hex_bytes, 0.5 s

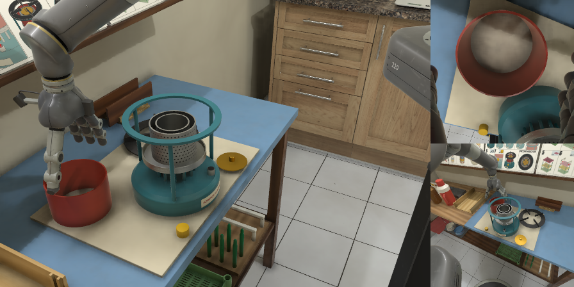R -317 563 785, -3 100 1, 18 0 98, 152, tips 0 -93 176, 30 91 178, 0 91 178, -30 91 178. Base. Camera 716, 0 56 83, 100 0 0

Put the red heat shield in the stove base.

80E80688181B7F47FE0008008327FF8007CE7FF8007CE7FF8007CE7FF800800800
